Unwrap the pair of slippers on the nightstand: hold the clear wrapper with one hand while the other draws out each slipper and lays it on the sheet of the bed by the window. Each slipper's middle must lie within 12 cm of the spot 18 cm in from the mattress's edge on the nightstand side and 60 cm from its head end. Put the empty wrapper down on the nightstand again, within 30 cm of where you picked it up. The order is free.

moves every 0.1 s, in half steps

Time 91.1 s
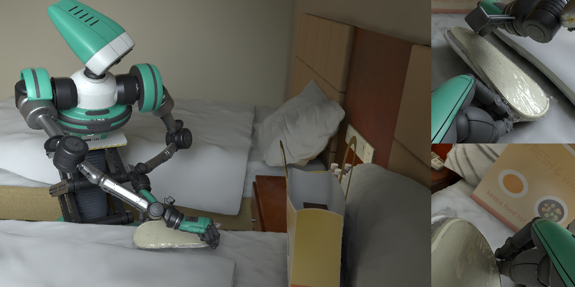C519 R508692561550587496586450493000t514545625i524554626m505550624r490542557l478541552e390625579 L447693588476570433406500534000t515456624i525449626m506453625r490457556l478458551e467652706

Rt502478500i500520500m501524501r500499504l501498507
Rt500473500i499518498r500500503
Rt499486500i499508499r500500502
Rl500500501
Rr500500502
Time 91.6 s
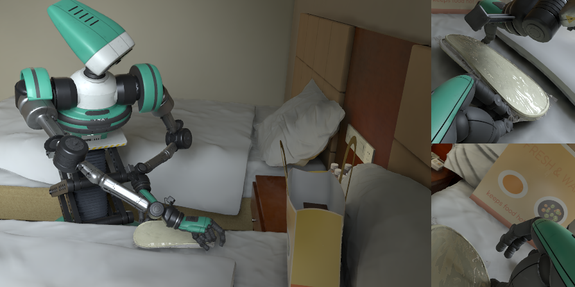C519 R508692561550587496586450493038t515522624i524575625m506574625r490540564l478539559e390625579 L447693588476570433406500534000t515456624i525449626m506453625r490457556l478458551e467652706

Rt500496500i500499500r500500502
Rr500500502
R500498500t500495500
R500494498
R499486496498498500500
R497480496498496502500t500497501
R493466497501494506500t500501500
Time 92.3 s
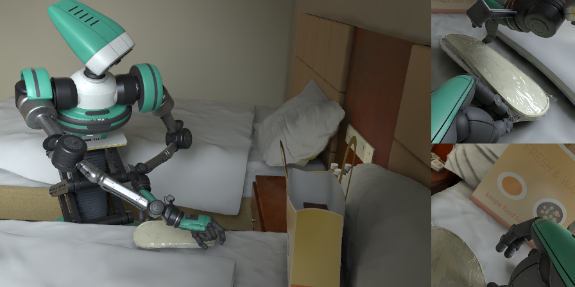C519 R508690561549587496587450494042t515517624i524574625m506574625r490540566l478539559e390623577 L447693588476570433406500534000t515456624i525449626m506453625r490457556l478458551e467652706

R488456500502490510500t500502500
R478454501500486512500t500503500
R464464504499484516500
R448480506499482518500
R434494508497478521500e485424472
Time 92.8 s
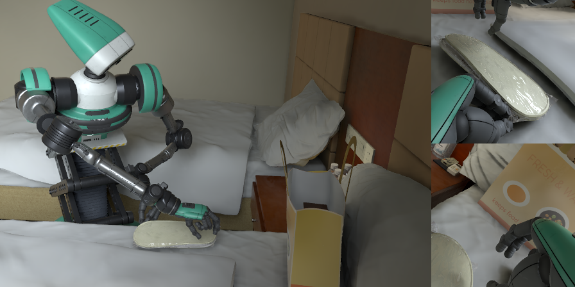C519 R501680561539592501592461505040t515519624i524574625m506574625r490540566l478539559e388603567 L447693588476570433406500534000t515456624i525449626m506453625r490457556l478458551e467652706

R427504513497476521500e484432478
R425506514497476521500
R428506515497476521500
R426506516495476521500
R426508516495476521500
